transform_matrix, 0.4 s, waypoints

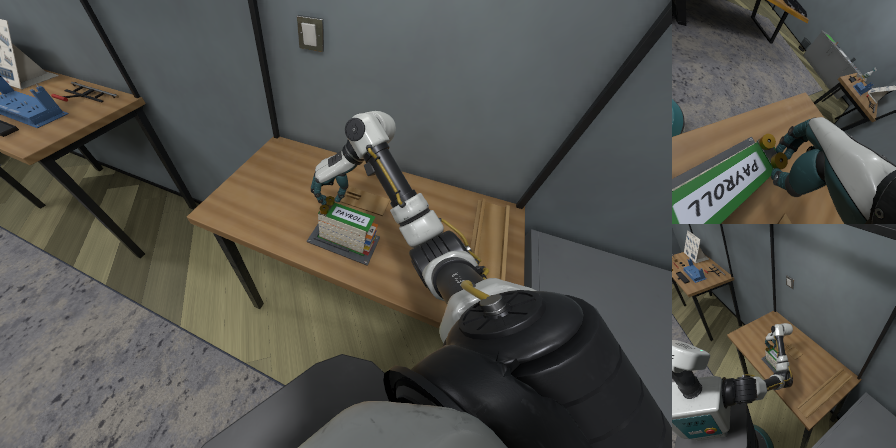R 511 -346 136, -1 -1 -100, 52 85 -1, 22, tips 15 29 124, 24 66 125, 6 65 125, -10 40 65, -22 39 59. Base. Head -34 49. Camera 76 -59 660, 52 -36 -77, -56 -83 1
matrix: -0.852 0.523 -0.009 0.511 0.523 0.852 -0.011 -0.346 0.002 -0.014 -1.000 0.136; gripper: 0.022; thumb: 0.015 0.029 0.124; index: 0.024 0.066 0.125; middle: 0.006 0.065 0.125; ring: -0.010 0.040 0.065; little: -0.022 0.039 0.059
base: 0.000 0.000 0.000
head: -0.598 0.849

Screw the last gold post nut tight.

matrix: -0.769 0.639 -0.004 0.512 0.639 0.769 -0.011 -0.345 -0.004 -0.011 -1.000 0.136; gripper: 0.005; thumb: 0.015 0.035 0.123; index: 0.023 0.064 0.125; middle: 0.006 0.062 0.125; little: -0.021 0.039 0.059
head: -0.597 0.849
